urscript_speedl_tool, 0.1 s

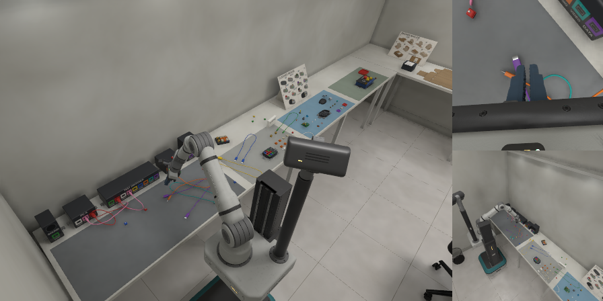R -284 1315 1175, -41 91 -6, -15 0 99, 6. Base. Camera 1419, 4 66 75, 100 -6 0

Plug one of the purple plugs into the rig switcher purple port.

speedl(in_tool([-0.098, -0.083, 0.020, 0.27, 0.01, -0.61]), a=5)
rq_move(171)
set_base([0.000, 0.000, 0.00])
